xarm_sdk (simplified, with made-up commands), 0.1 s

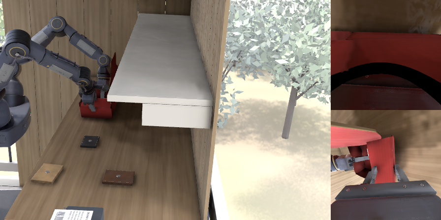R 506 -92 82, 19 57 -80, -11 -80 -59, 52. L 543 82 16, -5 -37 -93, -16 -91 37, 0. Base. Camera 582 -1995 836, 13 92 -38, 99 -12 5
right.set_servo_cartesian([505.7, -92.0, 82.1, -143.3, -4.8, -11.5])
right.set_gripper_position(403)
left.set_servo_cartesian([543.3, 82.0, 15.6, 158.1, -0.6, -9.6])
left.set_gripper_position(0)
base.move(0.0, 0.0, 0.0)

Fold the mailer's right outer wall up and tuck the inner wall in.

right.set_servo_cartesian([508.5, -66.1, 85.8, -149.7, -8.6, -12.7])
right.set_gripper_position(379)
left.set_servo_cartesian([540.0, 81.4, 0.0, 156.6, 0.1, -9.5])
left.set_gripper_position(3)
base.move(0.0, -0.2, 0.0)
